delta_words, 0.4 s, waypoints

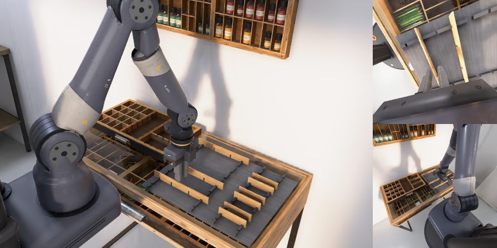R 2 719 896, 1 100 0, 65 -1 76, 17. Base. Camera 780, 1 51 86, 100 -3 0

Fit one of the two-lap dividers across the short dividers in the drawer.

R right 9 down 4 near 16 ccw 3 B500500500
